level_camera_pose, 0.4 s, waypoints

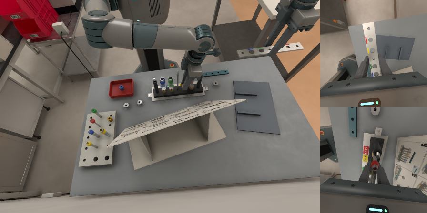R 57 601 425, -19 98 -2, 7 0 -100, 23. L 391 453 471, 0 100 1, 7 1 -100, 36. Camera 659, -9 88 46, 99 10 0
R514650356481598498507500400023 L598613368500600501507501400036

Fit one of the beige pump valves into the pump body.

R514653356481598498507500400000 L598613368500600501507501400000
